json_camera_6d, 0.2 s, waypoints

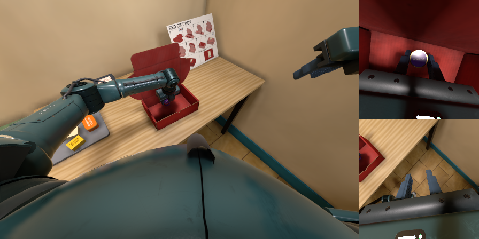R 335 -121 313, 6 13 99, 100 -8 -5, 33. L -76 -107 687, -19 31 93, 84 -44 31, 38. Base. Head 7 55. Camera 533, 0 -58 -81
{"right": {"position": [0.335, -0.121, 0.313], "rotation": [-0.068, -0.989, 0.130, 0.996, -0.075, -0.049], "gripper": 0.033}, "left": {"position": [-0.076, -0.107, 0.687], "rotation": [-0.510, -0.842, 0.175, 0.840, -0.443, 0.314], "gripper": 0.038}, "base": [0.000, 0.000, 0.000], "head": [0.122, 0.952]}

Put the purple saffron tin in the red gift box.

{"right": {"position": [0.335, -0.121, 0.313], "rotation": [-0.067, -0.989, 0.129, 0.996, -0.074, -0.051], "gripper": 0.034}, "left": {"position": [-0.077, -0.101, 0.695], "rotation": [-0.509, -0.843, 0.175, 0.840, -0.443, 0.314], "gripper": 0.030}, "base": [0.000, 0.000, 0.000], "head": [0.122, 0.952]}
